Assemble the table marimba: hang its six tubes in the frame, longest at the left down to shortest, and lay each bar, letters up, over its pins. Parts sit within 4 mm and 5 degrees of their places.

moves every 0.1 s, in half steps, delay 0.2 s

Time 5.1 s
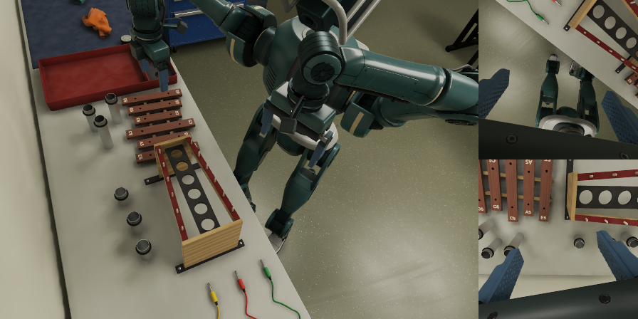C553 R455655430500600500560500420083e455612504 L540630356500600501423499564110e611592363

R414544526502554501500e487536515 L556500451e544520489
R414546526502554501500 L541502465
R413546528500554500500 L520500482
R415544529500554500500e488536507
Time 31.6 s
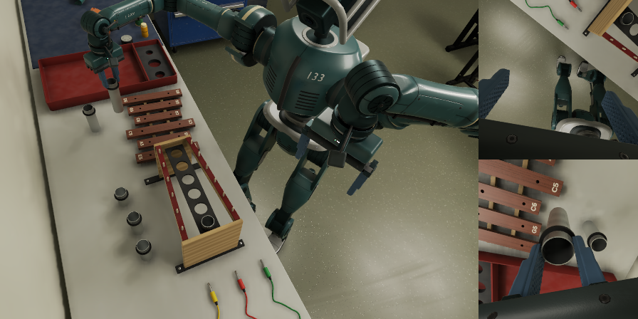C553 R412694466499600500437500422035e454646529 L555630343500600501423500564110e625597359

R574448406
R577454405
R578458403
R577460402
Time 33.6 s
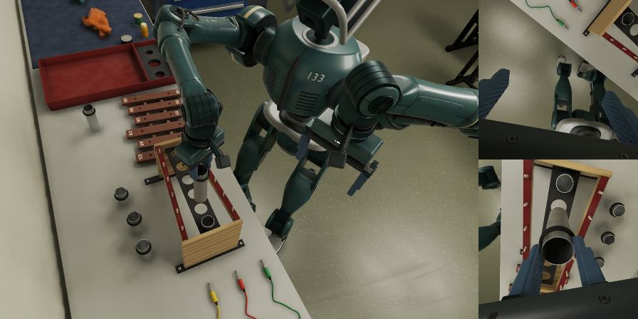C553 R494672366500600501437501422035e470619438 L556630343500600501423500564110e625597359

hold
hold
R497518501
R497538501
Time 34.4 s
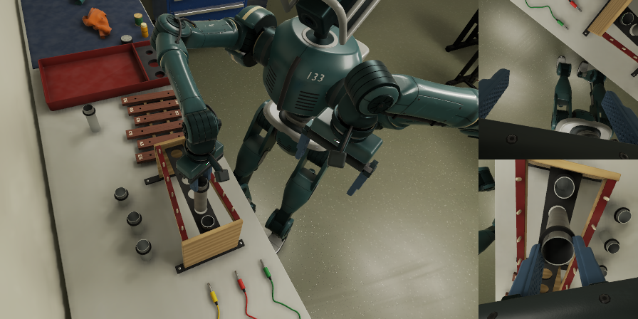C553 R494683366500600501437500422035e468623437 L555630343500600501423500564110e625597359

R500544500
R500562500
R500578500
R500582500
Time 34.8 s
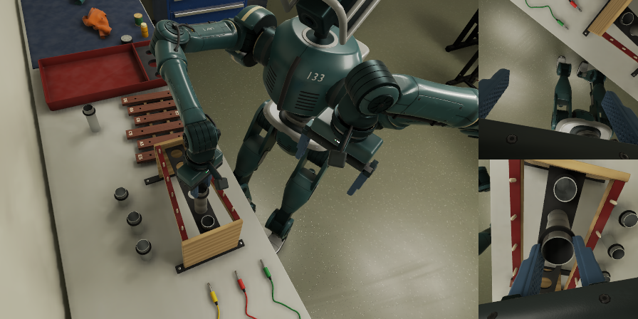C553 R494692366500600501437501422035e467627436 L556630343500600501423500564110e625597359

R498574499e501532488
R498560499e502524489
R497544501
R497528501500500500510
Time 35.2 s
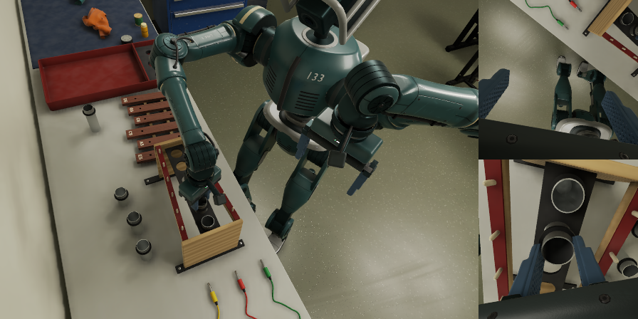C553 R494708366500600501437501422035e467635434 L555630343500600501423500564110e625597359

R498514499
hold
hold
hold
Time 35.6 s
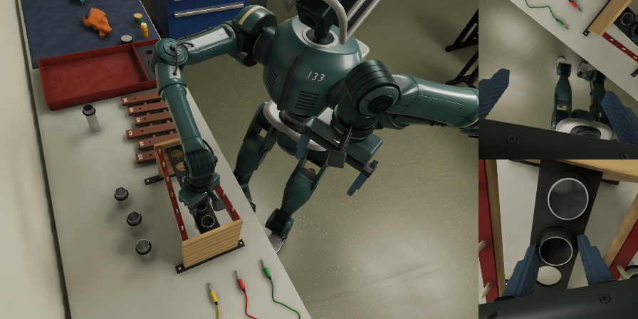C553 R494714366500600501437501422045e467638433 L555630343500600501423500564110e625597359

hold
R500476500
R498448503
R487422513
R471412528500500500517
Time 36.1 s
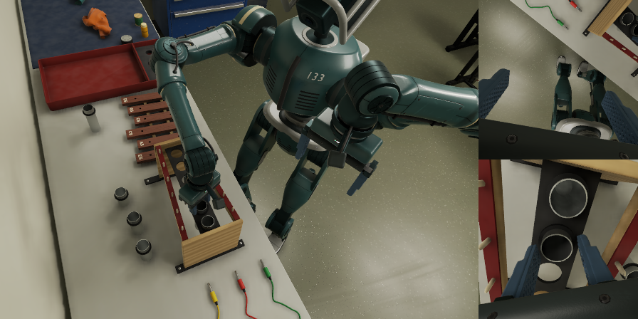C553 R494710366500600501437501422045e467637433 L555630343500600501423500564110e625597359

R445436552
R421470572
R410496581e446490589
R408508585
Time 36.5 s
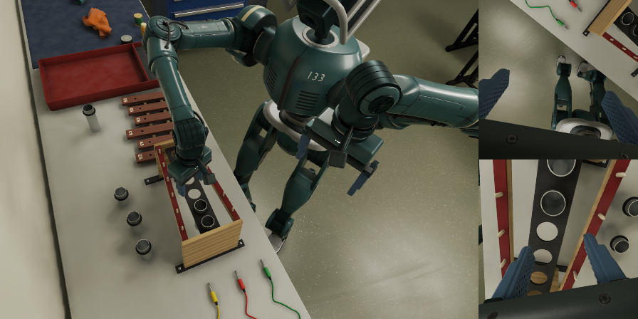C553 R485695374500600500437500422062e461629442 L556630343500600501423500564110e625597359

R408514585
R409514583
R408514585
R408514585
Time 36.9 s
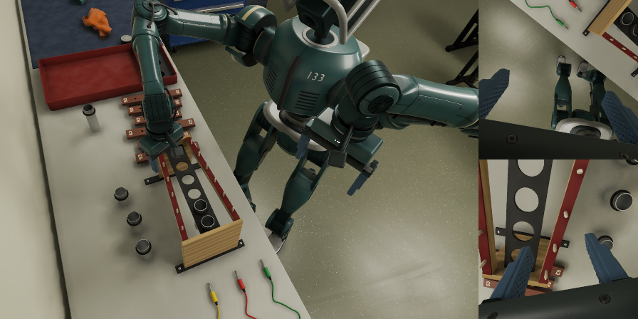C553 R464697393500600500437500422062e450629463 L556630343500600501423500564110e625597359

R411514584e487512586
R411514584e493512580
R409514583e497516578
R408514585
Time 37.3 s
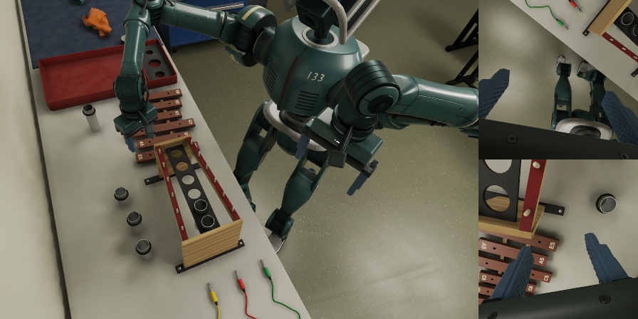C553 R444700411500600500438500422062e445632484 L555630343500600501423500564110e625597359

R408514585
R409514583
R409514583
R411514584
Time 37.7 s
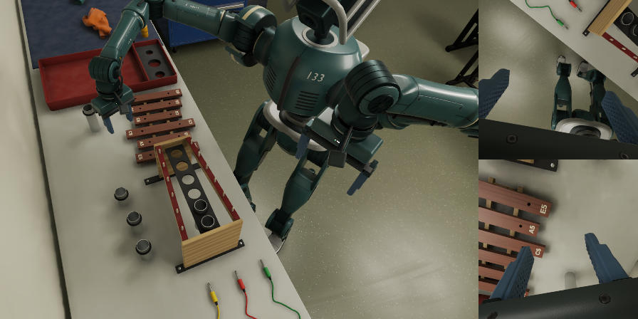C553 R423703430500600500438500422062e445637500 L555630343500600501423500564110e625597359

R411514584e507512532
R409514583e505504518
R409514583499500502500
R411518580
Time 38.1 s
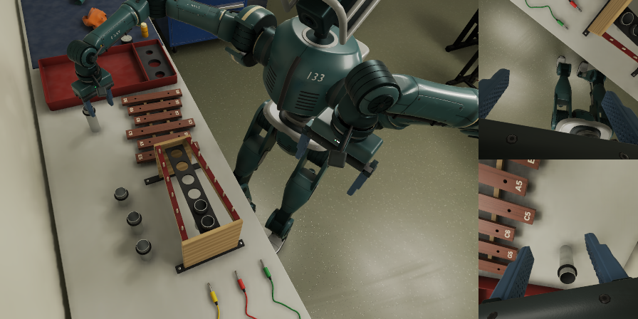C553 R403706448500600500438500422062e446641509 L555630343500600501423500564110e625597359

R423538571
R439554553
R464556531
R486546510
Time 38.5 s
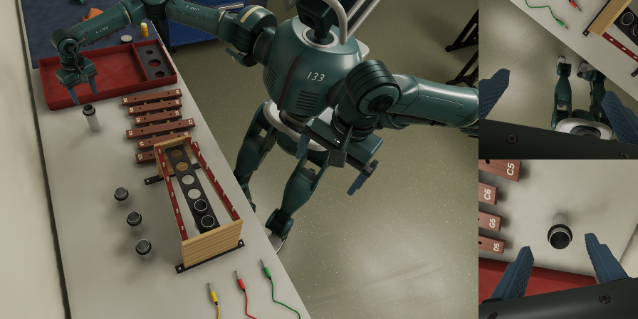C553 R385712465500600500437500422062e446644509 L555630343500600501423500564110e625597359

R498526499
hold
hold
hold
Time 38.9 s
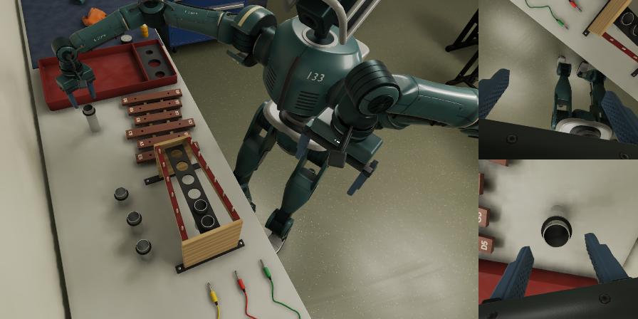C553 R381720468500600500438500422062e445647505 L555630343500600501423500564110e625597359

R502520501
R503540502500500500488
R501546503
R500540500
R500522500
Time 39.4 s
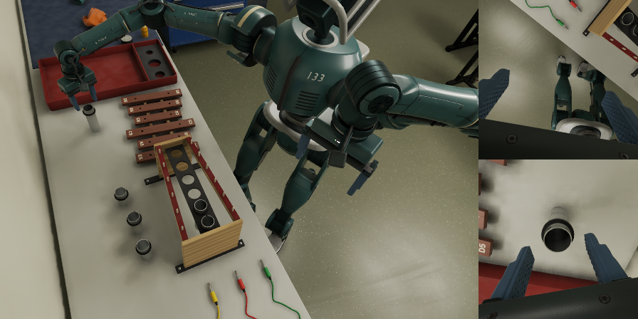C553 R382725468500600500438500422056e445649505 L556630343500600501423500564110e625597359

R500506500
hold
R500500500500500500476
hold
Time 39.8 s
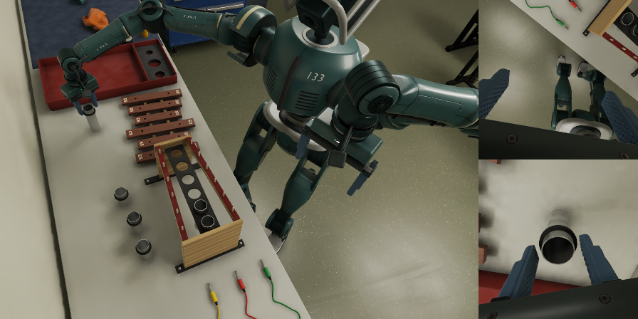C553 R382730468500600500438500422050e444651504 L555630343500600501423500564110e625597359

hold
hold
hold
hold
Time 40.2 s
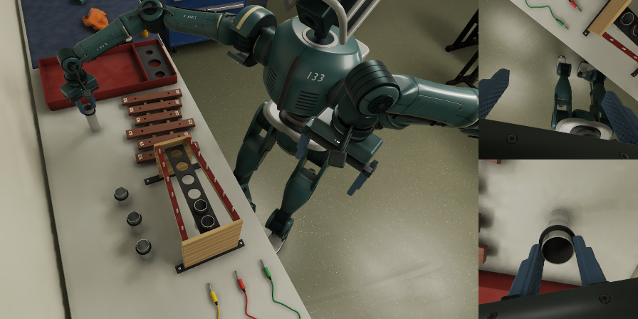C553 R382730468500600500438500422035e444651504 L555630343500600501423500564110e625597359

R501478498
R502452497
R515430489
R534420479
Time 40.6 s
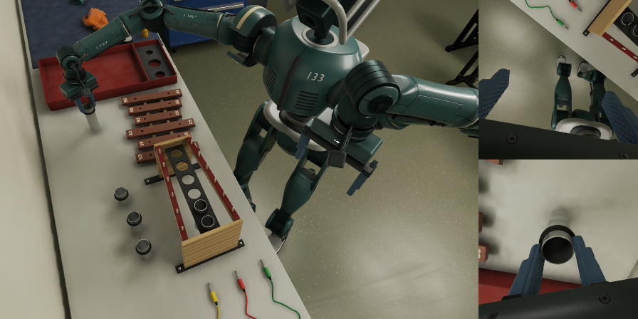C553 R382727468499600500438500422035e444650504 L555630343500600501423500564110e625597359

R550422466e510464531
R560430459499500497500e511472527
R567438456e508482520
R569442453501500498500
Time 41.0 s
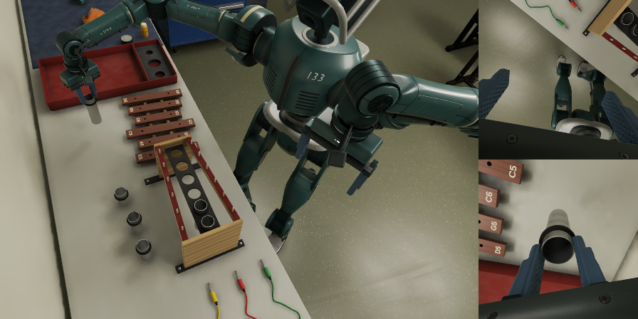C553 R390710462499600500438499422035e446644511 L555630343500600501423500564110e625597359

R573444450
R575448447
R575452447
R575452447
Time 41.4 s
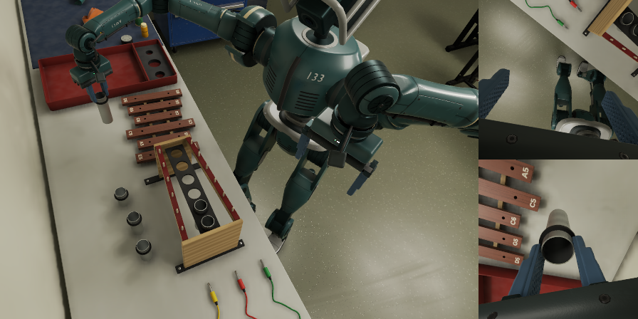C553 R406697452499600500438500422035e448640515 L555630343500600501423500564110e625597359

R577454448
R577456448e497474476
R576456446e497466469
R575454447
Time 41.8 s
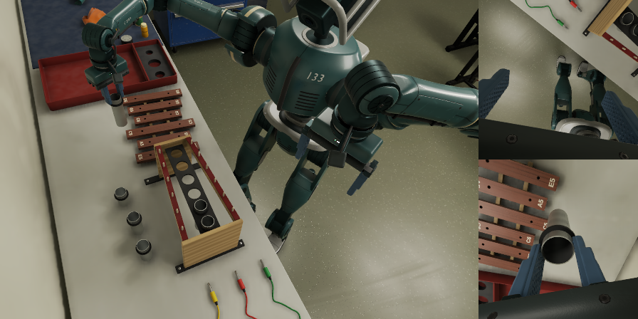C553 R423687440500600500438500422035e448637513 L555630343500600501423500564110e625597359

R577456448
R577456448
R578456447
R579460445
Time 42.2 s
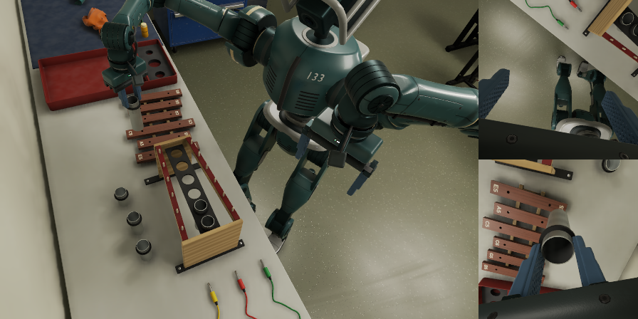C553 R440677429500600500437500422035e447630505 L555630343500600501423500564110e625597359

R579470445e507462444
R574484449
R554504464
R528522480
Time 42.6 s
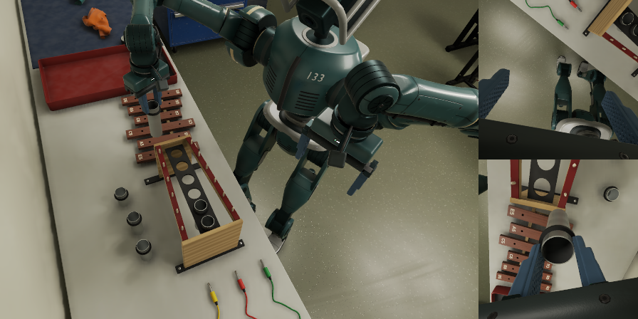C553 R458669417500600501437500422035e448622493 L555630343500600501423500564110e625597359

R510518492
hold
hold
hold
